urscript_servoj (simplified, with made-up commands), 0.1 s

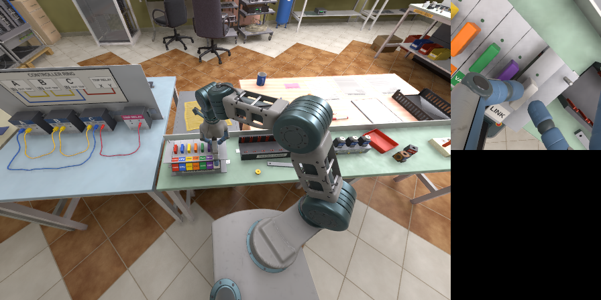R joints 65 -112 30 79 14 67 125, 472 153 177, 11 -2 -99, -3 -100 2, 14, tips 0 -17 156, 109 0 150, 0 17 157, -109 0 149. Torso joints 575. Base. Camera 13 156 738, 59 -6 -81, -10 -99 0
servoj([1.1398, -1.9575, 0.5205, 1.3849, 0.2421, 1.1707, 2.1901])
rq_move(232)
set_thumb([0.000, -0.017, 0.156])
set_index([0.109, 0.000, 0.150])
set_middle([0.000, 0.017, 0.157])
set_ring([-0.109, 0.000, 0.149])
set_torso([0.575])
set_base([0.000, 0.000, 0.0000])

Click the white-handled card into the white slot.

servoj([1.1393, -1.9583, 0.5198, 1.3858, 0.2442, 1.1706, 2.1896])
rq_move(238)
set_thumb([0.000, -0.014, 0.157])
set_index([0.124, 0.000, 0.138])
set_middle([0.000, 0.013, 0.158])
set_ring([-0.124, 0.000, 0.138])
set_base([0.000, 0.000, 0.0001])
